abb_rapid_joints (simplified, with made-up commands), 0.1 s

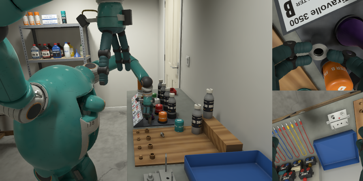R joints -14 147 44 71 -40 109 110, 388 -327 493, 0 0 -100, 0 100 0, 126, tips 0 -75 146, 12 74 147, -12 74 147. L joints 85 91 -94 125 -97 65 134, 361 344 60, 4 5 -100, 18 98 6, 21, tips 0 22 130, 12 -16 131, -12 -16 131. Torso joints 477. Base. Camera 534 -736 572, -22 93 -29, 98 22 -4
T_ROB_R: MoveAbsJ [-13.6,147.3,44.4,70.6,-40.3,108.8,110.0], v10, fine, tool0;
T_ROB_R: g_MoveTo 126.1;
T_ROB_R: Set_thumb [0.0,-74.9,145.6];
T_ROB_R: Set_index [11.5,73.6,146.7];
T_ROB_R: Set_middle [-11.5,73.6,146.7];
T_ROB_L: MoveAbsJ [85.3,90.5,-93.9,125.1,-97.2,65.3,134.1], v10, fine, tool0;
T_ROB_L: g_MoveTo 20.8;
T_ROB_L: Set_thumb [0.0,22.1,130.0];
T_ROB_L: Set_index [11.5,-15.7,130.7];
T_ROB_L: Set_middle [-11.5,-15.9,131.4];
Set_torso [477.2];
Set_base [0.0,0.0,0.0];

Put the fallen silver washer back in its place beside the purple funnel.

T_ROB_L: MoveAbsJ [84.9,90.3,-94.0,124.9,-97.6,65.0,134.2], v30, fine, tool0;
T_ROB_L: g_MoveTo 5.9;
T_ROB_L: Set_thumb [0.0,17.3,127.3];
T_ROB_L: Set_index [11.5,-13.3,129.3];
T_ROB_L: Set_middle [-11.5,-12.7,130.4];
Set_base [0.0,-0.1,0.0];
